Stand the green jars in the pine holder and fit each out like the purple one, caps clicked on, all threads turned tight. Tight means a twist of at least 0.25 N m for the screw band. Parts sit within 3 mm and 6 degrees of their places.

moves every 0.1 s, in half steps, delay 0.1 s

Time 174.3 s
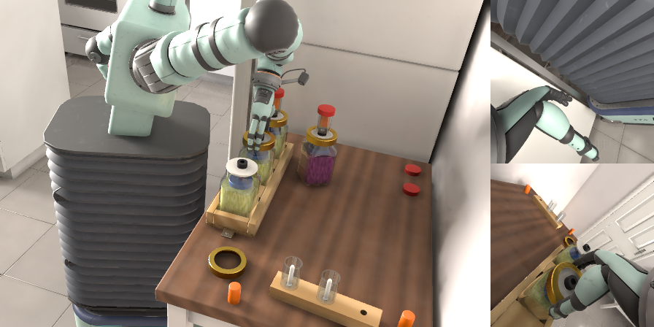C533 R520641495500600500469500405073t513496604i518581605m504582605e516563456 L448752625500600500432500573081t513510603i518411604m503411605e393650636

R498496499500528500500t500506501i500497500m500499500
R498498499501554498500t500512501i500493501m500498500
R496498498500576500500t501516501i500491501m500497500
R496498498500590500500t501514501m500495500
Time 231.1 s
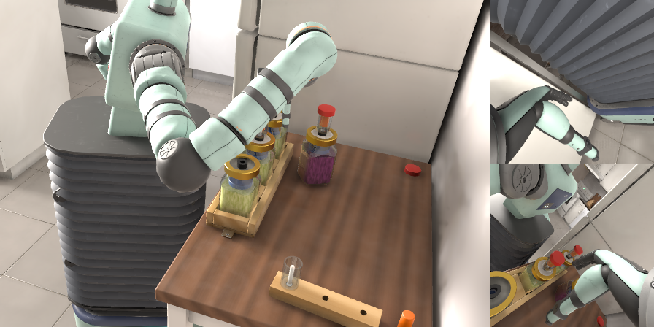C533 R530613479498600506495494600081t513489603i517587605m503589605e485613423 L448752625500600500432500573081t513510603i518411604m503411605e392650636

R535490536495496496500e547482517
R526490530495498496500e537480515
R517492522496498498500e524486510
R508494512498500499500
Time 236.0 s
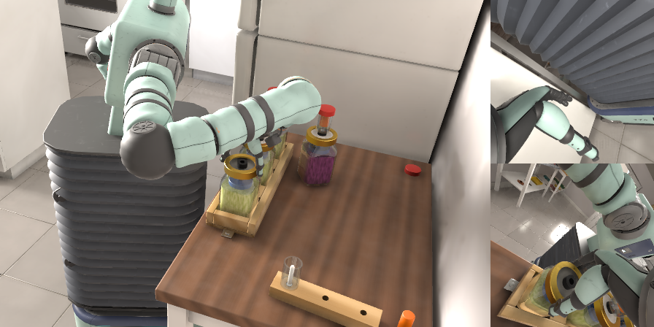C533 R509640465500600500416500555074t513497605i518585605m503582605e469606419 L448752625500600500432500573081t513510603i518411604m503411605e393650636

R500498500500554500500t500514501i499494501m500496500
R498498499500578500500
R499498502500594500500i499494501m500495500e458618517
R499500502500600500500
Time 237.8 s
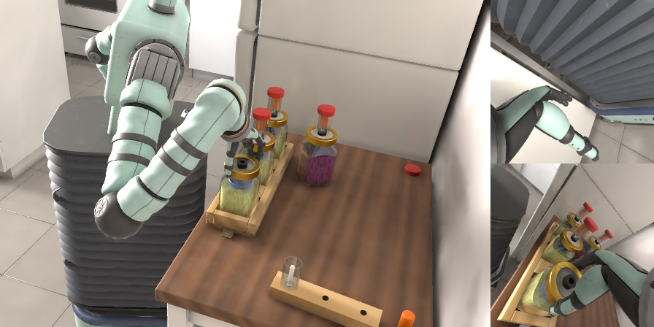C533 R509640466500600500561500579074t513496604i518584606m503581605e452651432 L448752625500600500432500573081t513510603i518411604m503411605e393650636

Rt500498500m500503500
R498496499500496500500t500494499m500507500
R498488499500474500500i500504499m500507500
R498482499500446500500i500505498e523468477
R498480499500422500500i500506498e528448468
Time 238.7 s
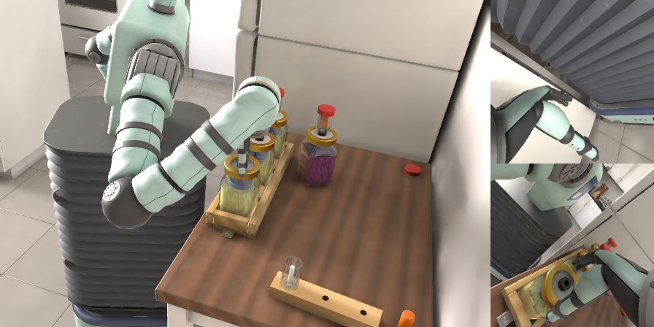C533 R509636465500600500491500600081t513490603i518589604m503590605e459635424 L448752625500600500432500573081t513510603i518411604m503411605e393650636

R500496500501402498500
R499500502501404498500
R499504502501406498500
R499512502501416498500
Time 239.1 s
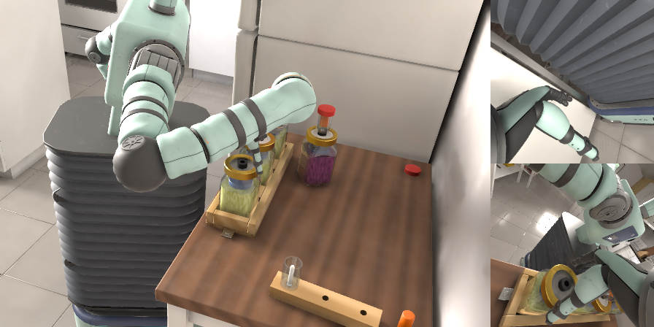C533 R509637465499600500425500566081t513490603i518590604m503590605e468609419 L448752625500600500432500573081t513510603i518411604m503411605e392650636

R499518502501434498500
R500510500499462497500e520448515
Re507486505
hold
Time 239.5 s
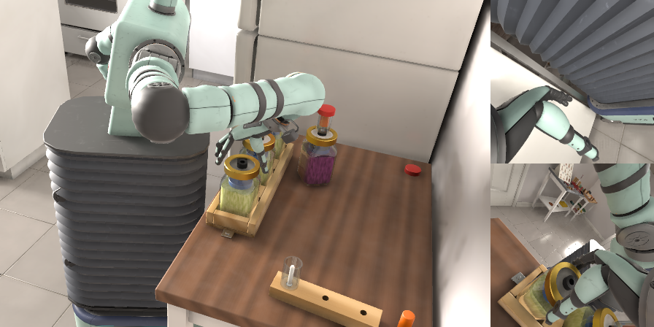C533 R509640465500600500403500523081t513490603i518590604m503590605e474589423 L448752625500600500432500573081t513510603i518411604m503411605e393650636

hold
R499498502t500502501i500497501m501497500
Rt500504501i500495501m501495500
Rt500504501
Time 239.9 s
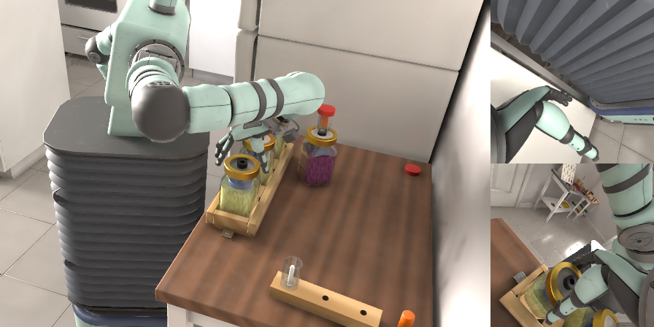C533 R509640465500600500403500522081t513490603i518590604m503590605e474589423 L448752625500600500432500573081t513510603i518411604m503411605e392650636

Rt500505501i500494500m500495500
Ri500494500m500495500
Rt500503500i500495500m500495500
Rt500498500i500500501m500495500
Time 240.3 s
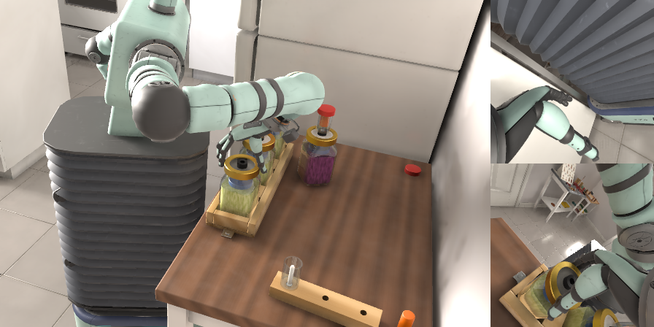C533 R510640465500600500403500522076t513494604i518582605m504583605e474589423 L448752625500600500432500573081t513510603i518411604m503411605e392650636

R499496502500504500500t500500501i500497501m500499500
R499496502500528500500t500506502i500493501m500499500
R497498501500554500500t500511502i499490500m500497500
R498498499500576500500t500511502i499490500m500496500
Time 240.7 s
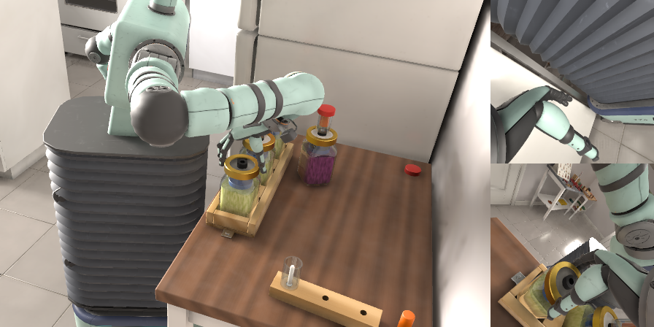C533 R509640466501600500405501531074t513495605i518581606m504581605e473594421 L448752625500600500432500573081t513510603i518411604m503411605e392650636

R500498500500592500500t501511502i499490501m500495500
R499498502501598503500
R497498501501600503500i499489501e454622518
R499498502500598500500
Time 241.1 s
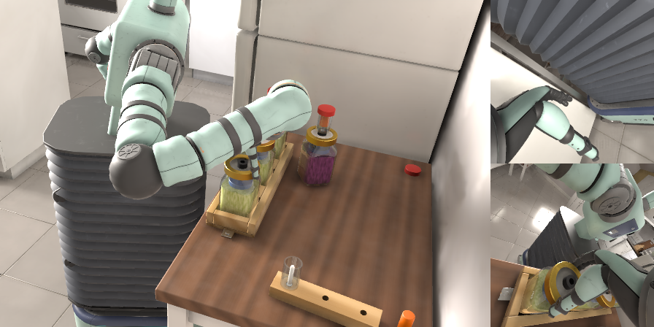C533 R509640465500600500444500583071t512497605i518580605m504580605e463619420 L448752625500600500432500573081t513510603i518411604m503411605e392650636

R499498502500598500500
R499500502499598502500e469588539
R499498502501596503500
R499498502502584501500
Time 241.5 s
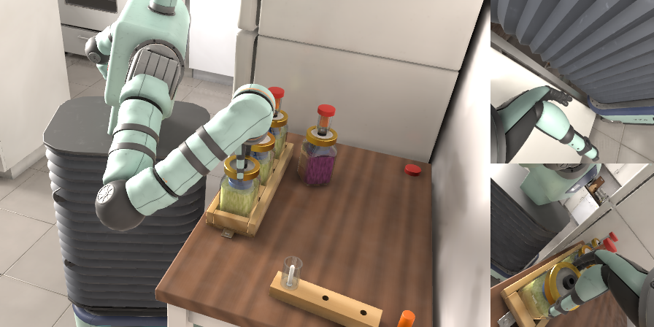C533 R509640466501600499516501599071t512496605i518579605m504580605e455642427 L448752625500600500432500573081t513510603i518411604m503411605e392650636

R499498502502566501500
R499498502500536500500
hold
hold
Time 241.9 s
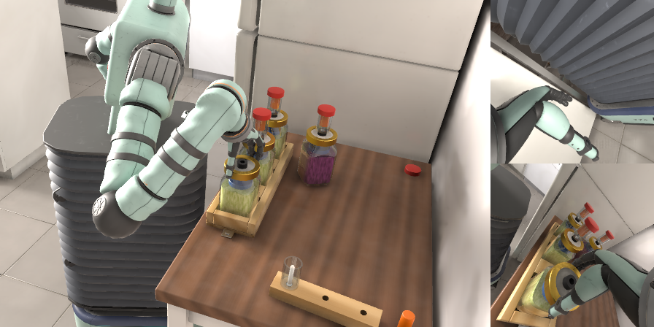C533 R509640466500600500561500579071t512496605i518579605m504580605e451650432 L448752625500600500432500573081t513510603i518411604m503411605e393650636

R499498502502500501500t501508502i499493501m500498500
R497500501t500503501i500498500m500499500
R498500499500500500500t501500500i500501500m500501500
R500498500t500499500i500501500m500501500
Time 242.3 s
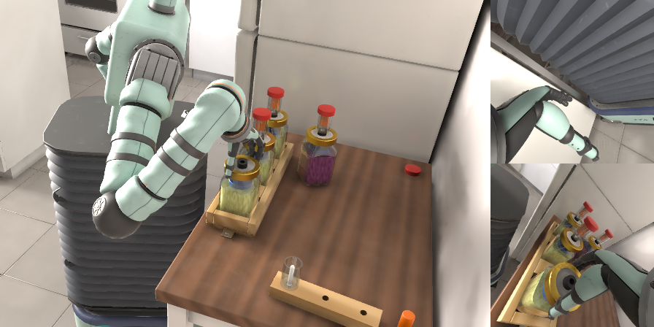C533 R509641466500600500562500579072t512495605i518580606m503580605e451651432 L448752625500600500432500573081t513510603i518411604m503411605e393650636

Ri500502500m500502500
R498496499500496500500t500498499i500502500m500503500
R498488499500472500500t500498499i500506499m500507500
R498482499500446500500t501497499i500507499m500507500
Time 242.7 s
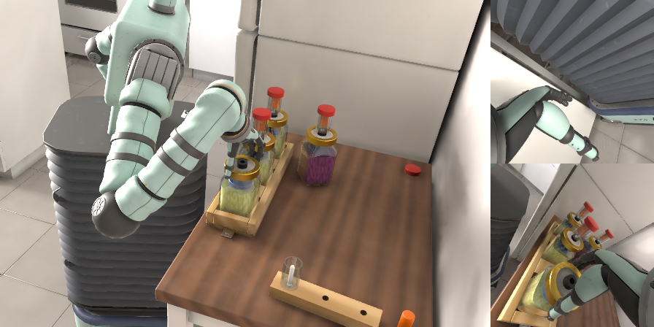C533 R509640466500600500561500579076t512494604i518582605m503582605e451650432 L448752625500600500432500573081t513510603i518411604m503411605e393650636

R498480499500424500500t501497499m500506500e528448468
R500480500500408500500e535430463
R500486500500402500500t500498500m500501500e533414462
R500494500500402500500e531406467
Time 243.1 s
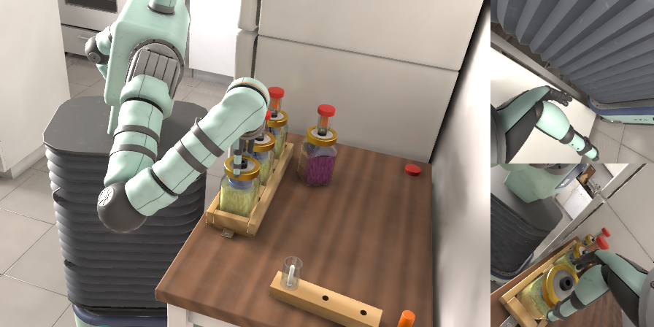C533 R509637465500600500510500600081t513491603i518589604m503589605e457639425 L448752625500600500432500573081t513510603i518411604m503411605e392650636

R499496502500402500500t500499500
R499498502501402498500
R499502502501402498500
R499504502501406498500
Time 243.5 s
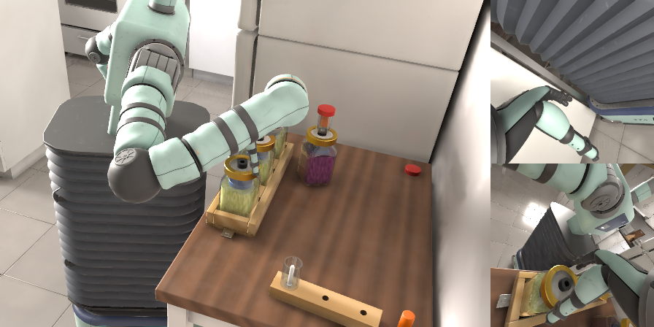C533 R509637465500600500439500579081t512489603i518589604m503590605e465615419 L448752625500600500432500573081t513510603i518411604m503411605e393650636

R502512501501418498500
R499518502500434500500
R499510502501462498500
hold
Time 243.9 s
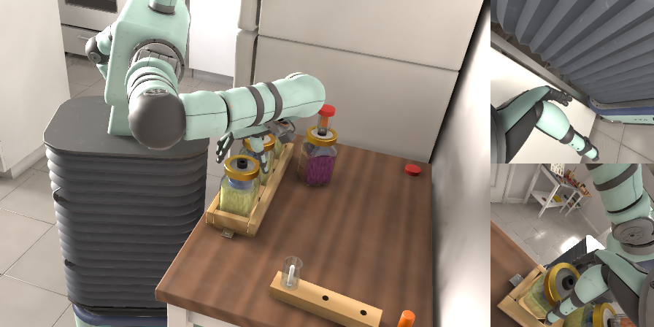C533 R509640465499600500405499533081t513489603i518589604m503590605e474590422 L448752625500600500432500573081t513510603i518411604m503411605e393650636

hold
R498498499
hold
Rt500503501i499497501m500497500
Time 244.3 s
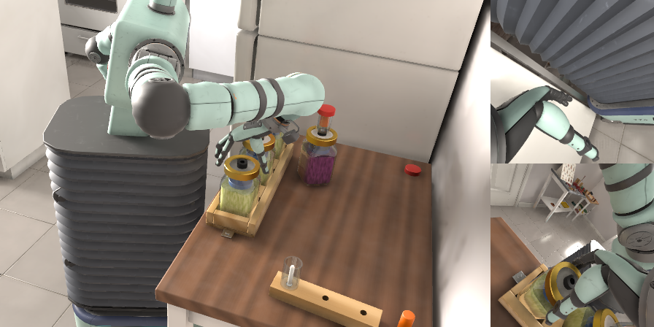C533 R509641465500600501403500523081t513489603i518589604m503590605e474588423 L448752625500600500432500573081t513510603i518411604m503411605e393650636

Rt500505501i499495501m500495500
R497498501m500495500
Rt500505501i500495500m500495500
R499496502t500506500i500495500m500495500
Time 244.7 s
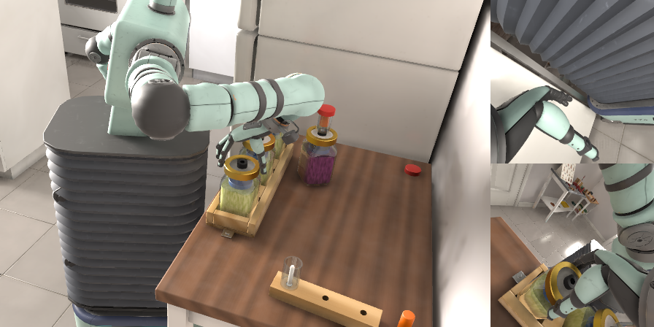C533 R509641465500600501403500523078t513494604i517584605m503585605e474589423 L448752625500600500432500573081t513510603i518411604m503411605e393650636

Ri500495500m500495500
Rt500502500i501500500m500495500
Rt500502501i500497501m500499500
R498496499500504500500t500507501i500494501m500498500
R498496499498526499500t500513501i499490501m500497500
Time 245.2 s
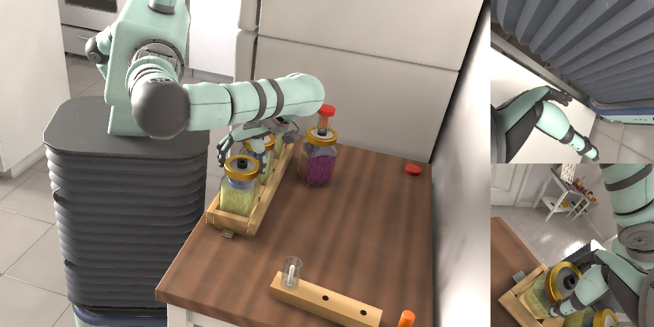C533 R509641465500600501403500523072t513497604i518582605m503581605e474588423 L448752625500600500432500573081t513510603i518411604m503411605e393650636

R499496502498554499500t500514501m500496500
R499498502500576500500t501513501i499491501m500495500
R497498501500592500500
R497498501500598500500i499490501e448628504
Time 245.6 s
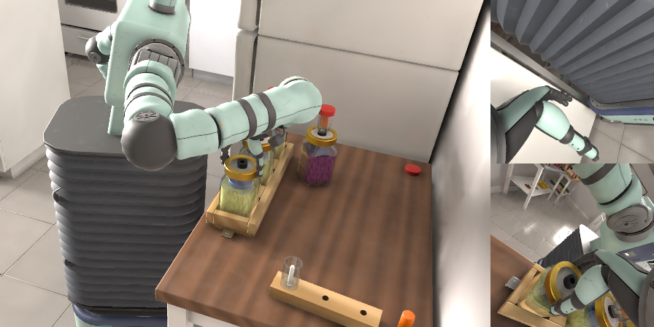C533 R509641465501600500413501549070t513499605i518581605m503581605e469605419 L448752625500600500432500573081t513510603i518411604m503411605e393650636

R499498502500598500500
R499498502499598502500
R499498502499598502500
R499498502500598500500e467590538
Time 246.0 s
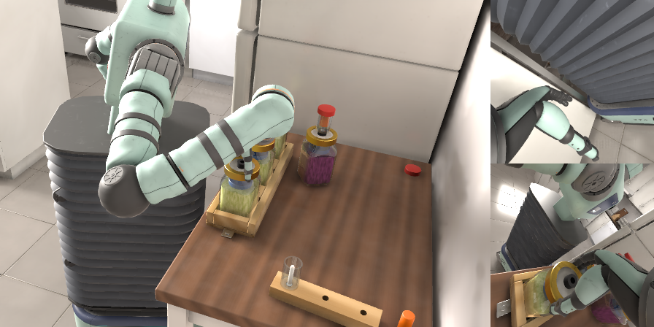C533 R509641465500600500479500598070t513499605i518581605m503581605e457631422 L448752625500600500432500573081t513510603i518411604m503411605e393650636

R499498502500596500500
R501496503502584501500
R499496502502566501500
R499498502499536502500
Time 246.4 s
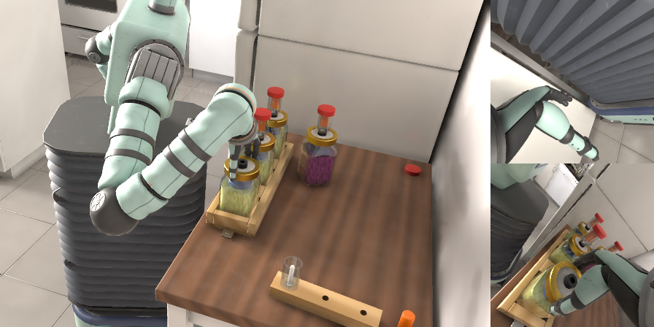C533 R509641466501600500548500588070t513498605i518581605m503581605e451647430 L448752625500600500432500573081t513510603i518411604m503411605e392650636

hold
R500496500500500500500
hold
Rt501509501i500493501m500497500
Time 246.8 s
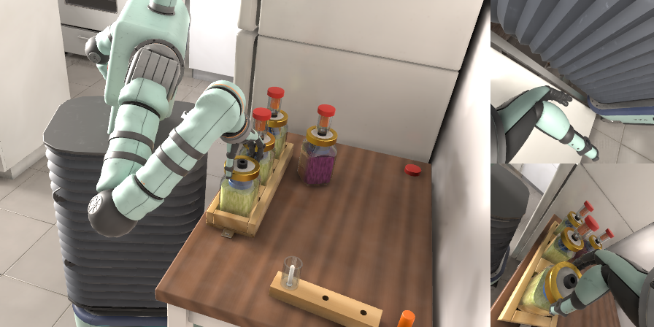C533 R509641466500600500562500579070t513498605i518581605m503581605e450649432 L448752625500600500432500573081t513510603i518411604m503411605e393650636

R499498502t500503500i500498500m500499500
Rt500499500i500501500m500501500
Rt500499500i500501500m500502500
Rt500498500i500502500m500502500
Rt500498500i500502500m500503500
R497496501500496500500t500495499i500505499m500506500
R498488499500474500500t500494499i500506499m500507500
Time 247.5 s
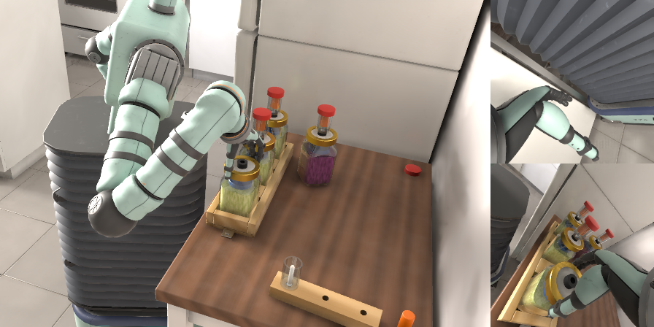C533 R509641466500600500561500579076t513495604i518584605m503584605e450650432 L448752625500600500432500573081t513510603i518411604m503411605e393650636

R498482499500448500500m500505500
R500480500500426500500e530450469
R500480500500414500500e536434465
R500486500500408500500e534420464
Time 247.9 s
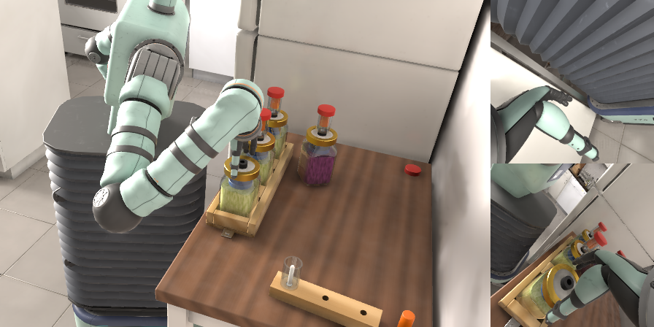C533 R509638465500600500521500598081t513489603i518589604m503590605e454642427 L448752625500600500432500573081t513510603i518411604m503411605e392650636

R500494500500406500500e533412468
R499496502500406500500
R499498502500406500500
R499500502501408498500
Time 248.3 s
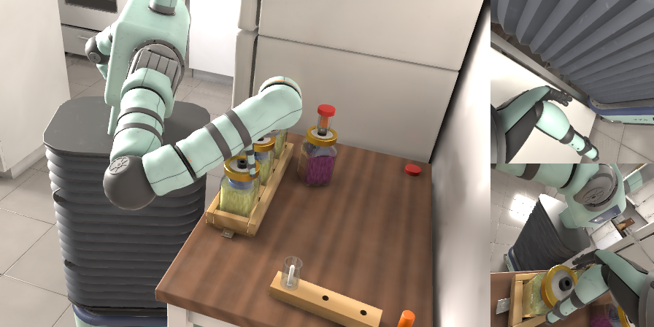C533 R509637465499600500451500587081t513489603i518589604m503590605e461623420 L448752625500600500432500573081t513510603i518411604m503411605e392650636

R499504502501410498500
R499512502501420498500
R500518500501436498500
R500510500500464500500
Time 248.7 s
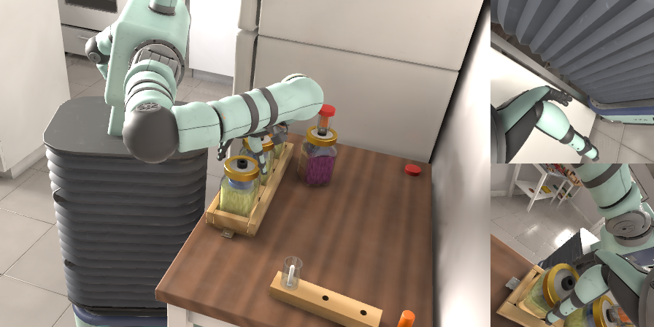C533 R509640465499600500408499540081t513489603i518589604m503590605e471598420 L448752625500600500432500573081t513510603i518411604m503411605e392650636

hold
R497498501
hold
Rt500503501i500494501m500497500
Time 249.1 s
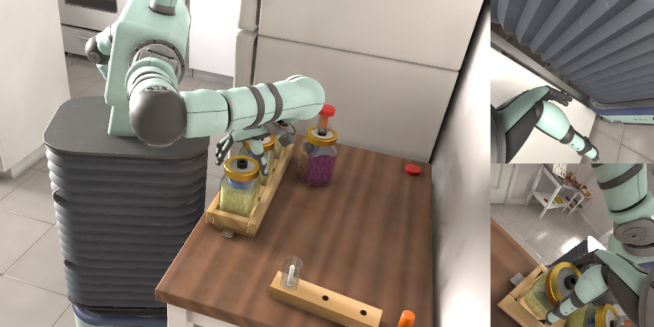C533 R509641465499600500405499531081t513489603i518589604m503590605e473591422 L448752625500600500432500573081t513510603i518411604m503411605e392650636

R499498502t500505501i500491501m500495500
Rm500495500
Rt500505501i500494500m500495500
Rt500506500i500499500m500495500
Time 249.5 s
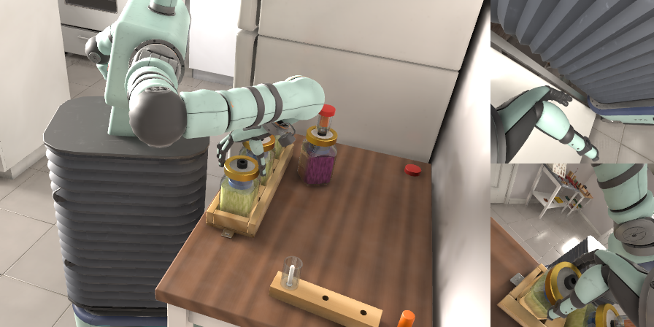C533 R509641465499600500405499531077t513494604i518582605m503586605e473592422 L448752625500600500432500573081t513510603i518411604m503411605e392650636

Rm500495500
Rt500499500m500495500
Rt500502500i500497500m500499500
R499494502501504498500t500510501i500491501m500497500
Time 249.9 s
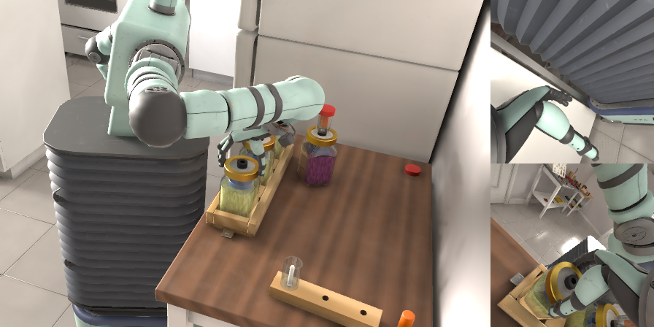C533 R509641465499600500405499531073t513496604i518582605m503581605e473592422 L448752625500600500432500573081t513510603i518411604m503411605e392650636

R499496502501530498500t500520501i500486501m500494500
R500498500500560500500t501525500i499483501m500491500
R498496499498582499500
R497496501498598499500i498482501m500490500
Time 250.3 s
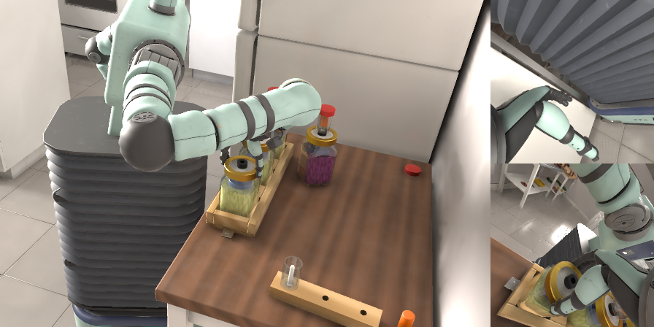C533 R509641465500600500419500559069t513499605i519580605m503581605e469602420 L448752625500600500432500573081t513510603i518411604m503411605e392650636

R498498504500606500500m501490500e447632513
R498498504499606502500
R499496502499592502500
R499496502500572500500
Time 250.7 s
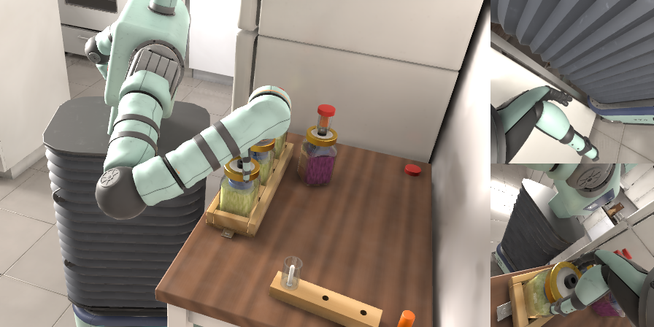C533 R509641465500600500485500599068t512499605i519580605m503580605e457629422 L448752625500600500432500573081t513510603i518411604m503411605e392650636

R501498503500542500500
Rt510523500
R502496501t514524501i496483500
Rt515524501m498490500
